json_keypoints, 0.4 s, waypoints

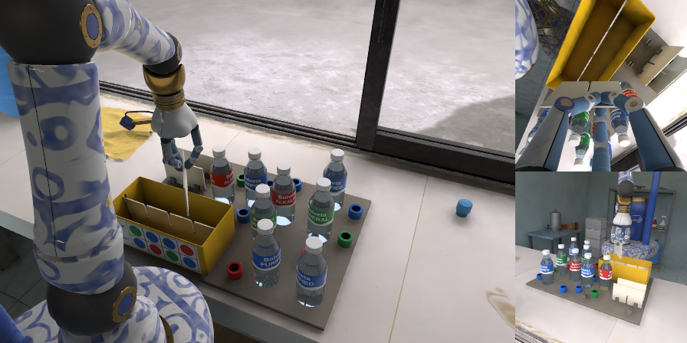R 371 210 216, 0 0 -100, 93 36 0, 0, tips 0 -8 146, 6 3 146, -9 5 147. Base. Camera -18 -388 748, 56 54 -63, 67 -74 -3
{"arm": {"points": [370.4, 209.3, 335.6, 361.5, 206.0, 215.5, 380.3, 213.1, 215.6], "thumb": [0.0, -7.6, 145.7], "index": [6.1, 2.7, 145.8], "middle": [-8.6, 4.9, 146.9]}, "base": [0.0, 0.0, 0.000]}

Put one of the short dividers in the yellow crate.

{"arm": {"points": [362.6, 174.7, 328.9, 353.5, 176.1, 208.8, 373.4, 173.9, 208.9], "thumb": [0.0, 2.6, 140.2], "index": [-7.8, -1.4, 137.8], "middle": [7.4, -6.1, 135.9]}, "base": [0.0, 0.1, 0.000]}
